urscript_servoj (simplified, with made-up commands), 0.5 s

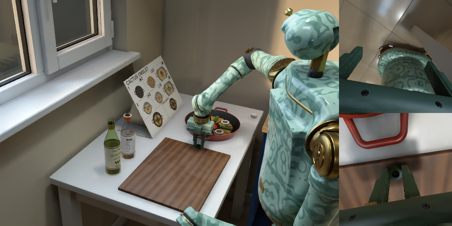R joints 57 83 -89 109 87 -65 -21, 327 -447 795, 1 0 -100, -95 32 -1, 22. L joints 7 -2 -12 97 40 -122 53, 377 165 709, 0 0 -100, 0 -100 0, 110. Torso joints 337. Base. Camera 442 931 1662, 1 -89 -46, -100 -4 4
right: servoj([0.9895, 1.4486, -1.5516, 1.9084, 1.5233, -1.1354, -0.3602])
right: rq_move(204)
left: servoj([0.1264, -0.0385, -0.2057, 1.6998, 0.6932, -2.1225, 0.9309])
left: rq_move(0)
set_torso([0.337])
set_base([0.000, 0.000, 0.0000])

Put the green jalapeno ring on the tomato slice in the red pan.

right: servoj([1.0149, 1.6265, -1.5014, 1.9316, 1.6767, -1.1612, -0.5433])
right: rq_move(208)
set_base([0.000, 0.000, 0.0003])
